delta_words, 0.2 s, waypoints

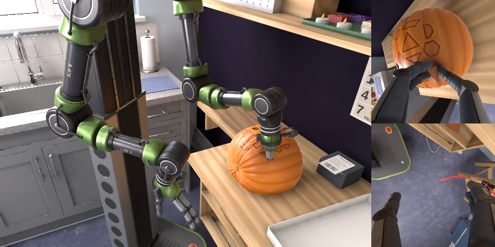R -37 712 602, 24 95 -19, 77 -31 -56, 126, tips 0 -75 146, 12 74 147, -12 74 147. L 286 587 799, 20 80 57, -1 58 -82, 8, tips 0 16 146, 12 -9 147, -12 -11 146. Base. Camera 778, 0 52 86, 100 1 0

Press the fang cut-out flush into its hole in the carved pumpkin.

R right 0i500500500m500500500 L right 1 down 2 away 1 close 8t500495499i500503499m500506497 B500500500
